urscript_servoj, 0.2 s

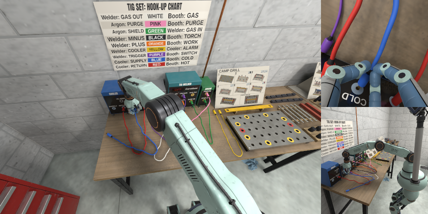R joints -27 58 46 -6 66 -59, 617 306 71, 9 -1 -100, 4 100 0, 2, tips 0 -15 147, 4 3 147, -6 4 143. Torso joints 283. Base. Head -8 46. Camera 49 199 685, 69 -10 -72, -14 -99 0
servoj([-0.4674, 1.0144, 0.7942, -0.1115, 1.1438, -1.0239])
rq_move(251)
set_thumb([0.000, -0.015, 0.147])
set_index([0.004, 0.003, 0.147])
set_middle([-0.006, 0.004, 0.143])
set_torso([0.283])
set_base([0.000, 0.000, 0.0000])
set_head([-0.1376, 0.8031])

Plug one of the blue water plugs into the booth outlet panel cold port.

servoj([-0.4642, 1.0318, 0.7576, -0.1127, 1.1544, -1.0295])
rq_move(237)
set_thumb([0.000, 0.005, 0.135])
set_index([-0.022, -0.013, 0.125])
set_middle([0.011, -0.007, 0.130])
set_base([0.000, 0.000, 0.0001])
